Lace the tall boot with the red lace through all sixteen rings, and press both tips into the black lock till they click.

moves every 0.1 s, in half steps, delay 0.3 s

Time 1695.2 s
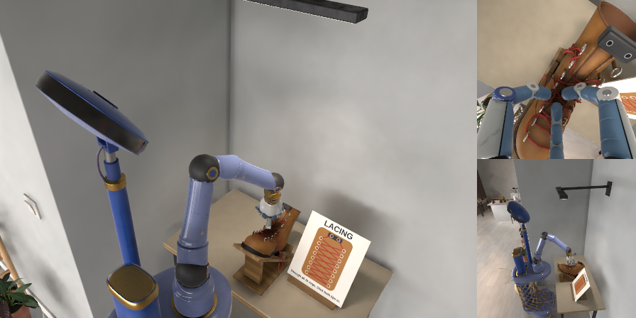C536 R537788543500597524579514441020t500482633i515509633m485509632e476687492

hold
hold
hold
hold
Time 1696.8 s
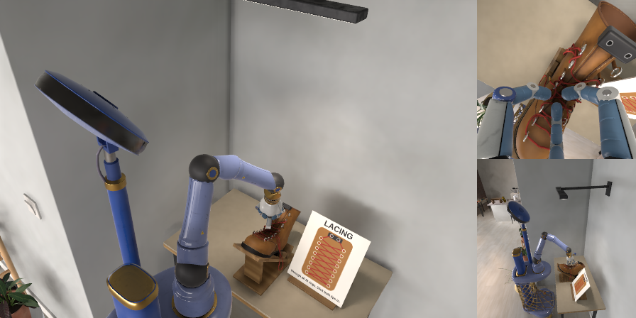C536 R537788543500597524579514441020t500482633i515509633m485509632e476687492

hold
hold
hold
hold
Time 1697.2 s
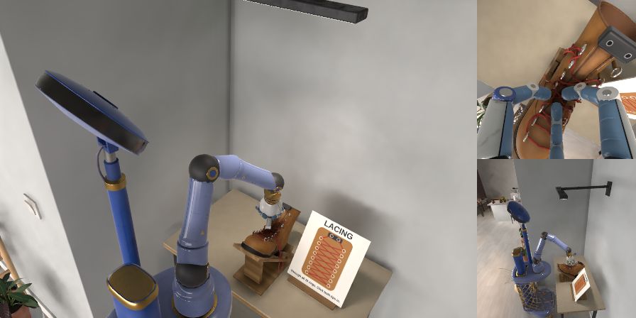C536 R537788543500597524579514441020t500482633i515509633m485509632e476687492

hold
hold
hold
hold
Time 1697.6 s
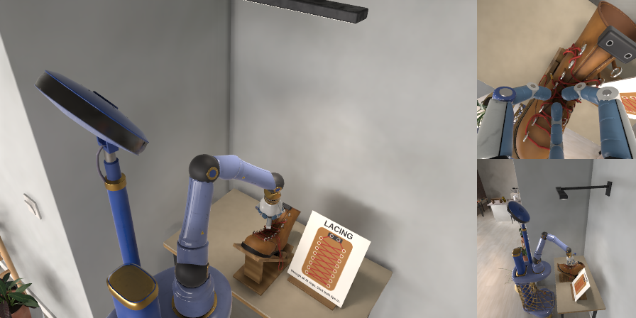C536 R537788543500597524579514441020t500482633i515509633m485509632e476687492

hold
hold
hold
hold
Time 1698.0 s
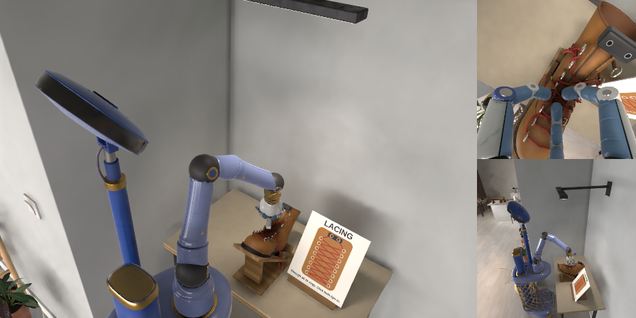C536 R537788543500597524579514441020t500482633i515509633m485509632e476687492

hold
hold
hold
hold
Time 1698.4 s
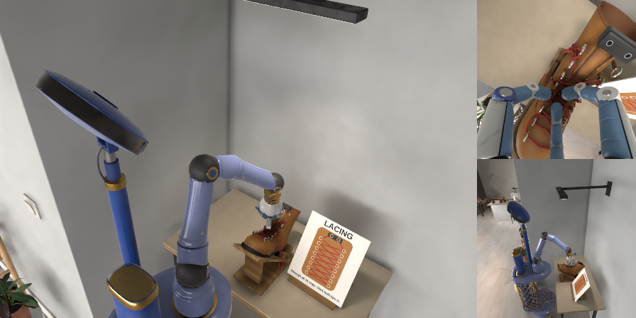C536 R537788543500597524579514441020t500482633i515509633m485509632e476687492

hold
hold
hold
hold
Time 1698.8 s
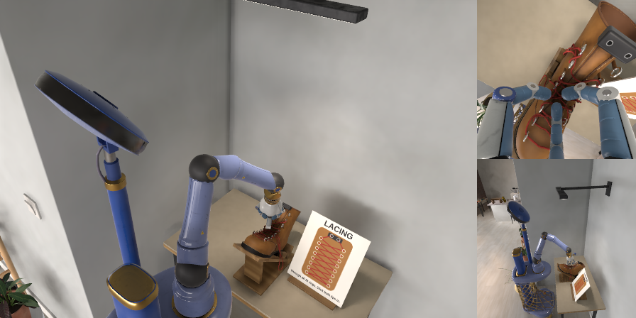C536 R537788543500597524579514441020t500482633i515509633m485509632e476687492

hold
hold
hold
hold
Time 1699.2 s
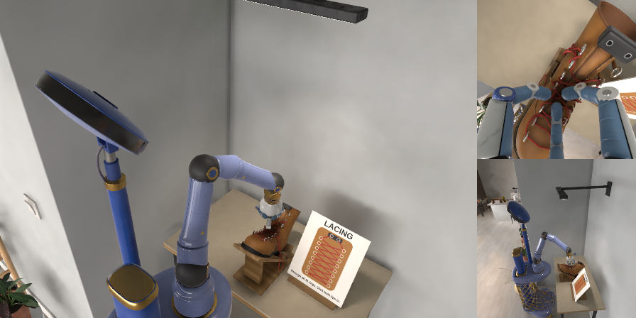C536 R537788543500597524579514441020t500482633i515509633m485509632e476687492

hold
hold
hold
hold
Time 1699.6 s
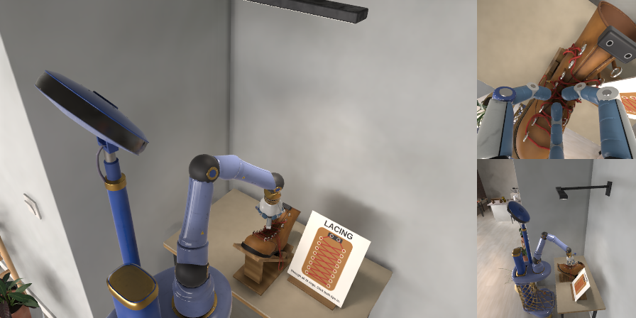C536 R537788543500597524579514441020t500482633i515509633m485509632e476687492

hold
hold
hold
hold
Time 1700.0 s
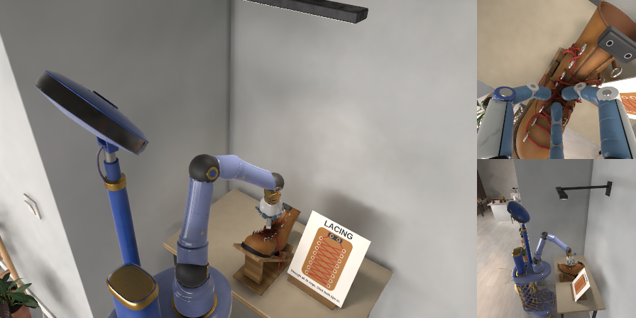C536 R537788543500597524579514441020t500482633i515509633m485509632e476687492

hold
hold
hold
hold
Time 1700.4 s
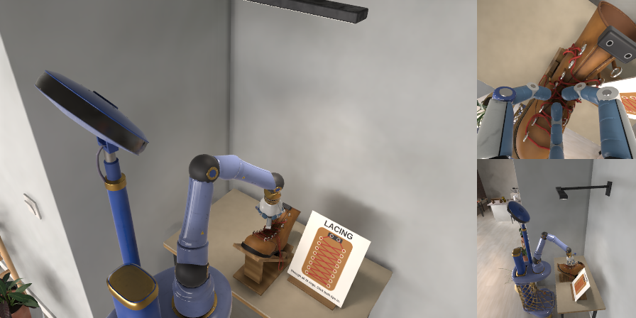C536 R537788543500597524579514441020t500482633i515509633m485509632e476687492

hold
hold
hold
hold
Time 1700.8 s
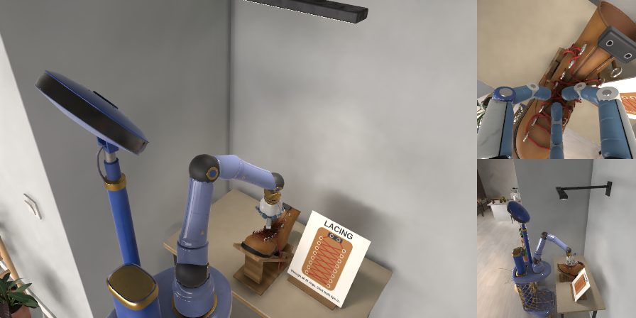C536 R537788543500597524579514441020t500482633i515509633m485509632e476687492

hold
hold
hold
R496502505490500489500
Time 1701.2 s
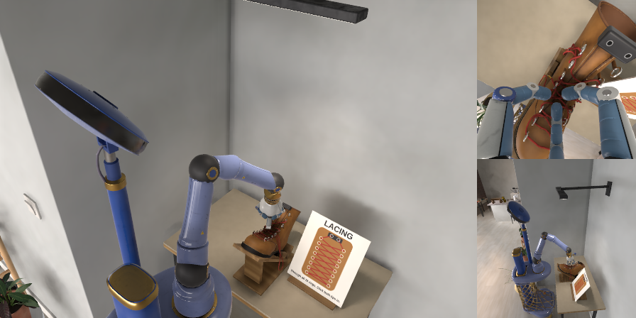C536 R537788543500597524579514441020t500482633i515509633m485509632e476687492

R490504508478502475500
R480506515467502461500
R476510520457502450500
R475510522453502444500
